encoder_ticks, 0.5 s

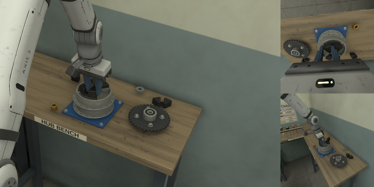R joints -25 38 104 -5 26 16, 589 232 936, 20 5 -98, -23 97 0, 26. Torso joints 566. Camera -81 -366 1581, 69 43 -59, 59 -80 11
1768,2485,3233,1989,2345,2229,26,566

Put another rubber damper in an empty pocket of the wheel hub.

1769,2501,3232,1987,2330,2232,20,566
